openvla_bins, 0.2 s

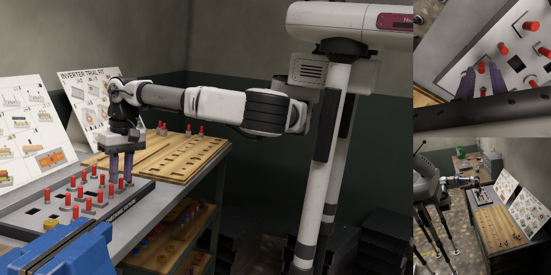R -218 101 1021, -9 96 25, -74 10 -66, 26. Camera 1294, 9 -96 -25

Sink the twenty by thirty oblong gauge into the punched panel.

131 110 148 127 138 131 61
